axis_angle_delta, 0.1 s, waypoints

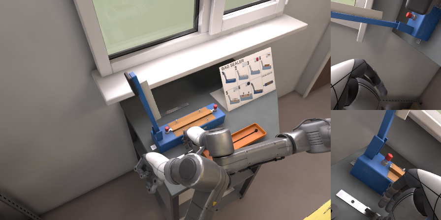R 526 -64 755, 7 -1 -100, 100 -6 7, 15, tips 16 35 134, 26 65 135, 7 66 135, -11 43 71. L 450 171 872, 10 57 -82, -100 7 -7, 9, tips 17 -33 122, 19 -69 123, 6 -47 80, -11 -44 71. Base. Camera 152 238 1506, 60 -32 -73, -52 -85 -5

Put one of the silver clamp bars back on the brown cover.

right position: 0.0 0.0 -0.4; rotation: 0.45 0.40 0.80 0.7; gripper: 1.0; thumb: 0.0 0.3 -0.1; index: 0.0 -0.2 0.0; middle: 0.0 0.0 0.0; ring: 0.0 0.0 0.0
left position: 0.0 -0.1 0.0; rotation: -0.59 0.21 -0.78 0.4; gripper: 0.9; thumb: 0.0 0.0 0.0; index: 0.0 0.1 0.0; middle: 0.0 0.0 0.0; ring: 0.0 0.0 -0.1
base: 0.0 0.0 0.0
